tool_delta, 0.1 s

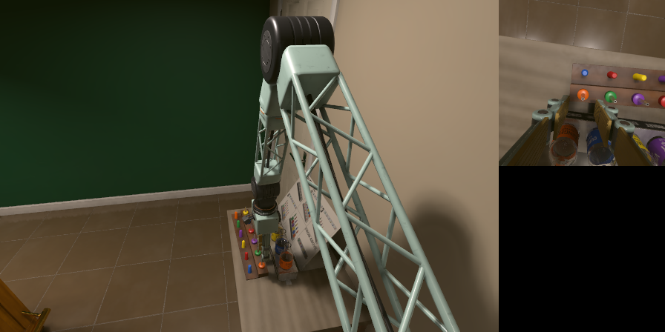R 61 835 669, 1 100 -1, -16 1 99, 50. Base. Camera 966, 0 52 85, 100 0 0

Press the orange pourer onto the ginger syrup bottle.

R505503505499501500500 B500500500
